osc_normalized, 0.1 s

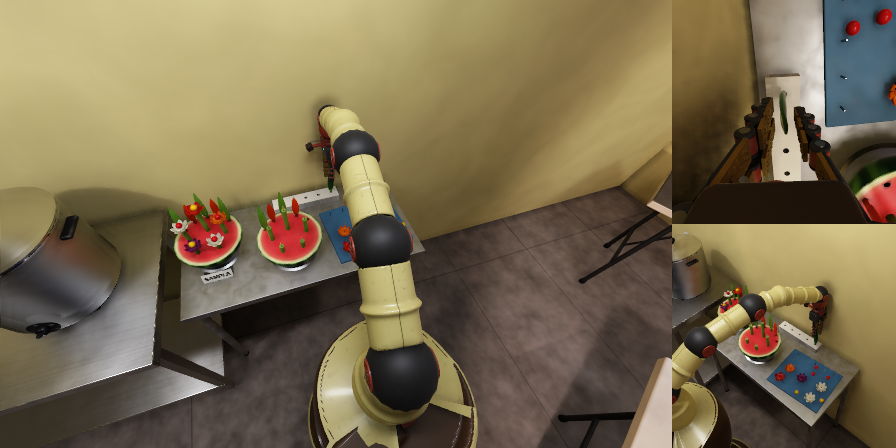R 757 -369 144, 0 0 -100, -94 33 0, 24. Camera 41 141 982, 47 -36 -81, -60 -80 0

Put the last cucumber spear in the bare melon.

[0.000, 0.000, -0.024, 0.000, 0.000, 0.000, 0.64]
